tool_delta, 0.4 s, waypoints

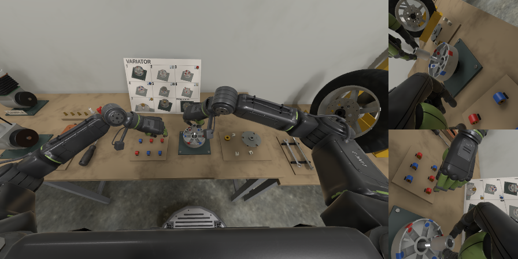R 2 431 367, 10 96 27, -94 0 33, 8, tips 15 32 124, 15 64 125, 6 45 63, -10 42 56, -22 42 51. L -163 498 358, 0 95 31, -100 1 -3, 16, tips 15 -25 124, 16 -69 125, 6 -43 75, -10 -40 66, -22 -39 60. Base. Head -1 51. Camera 1353, 0 78 62, 100 0 0

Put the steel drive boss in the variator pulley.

R502500506500501500492t501515495i502485495m500500500r500500500l501499500 L500500500500500500499t500500500i500500500m500500500r500500500l500500500 B500500500
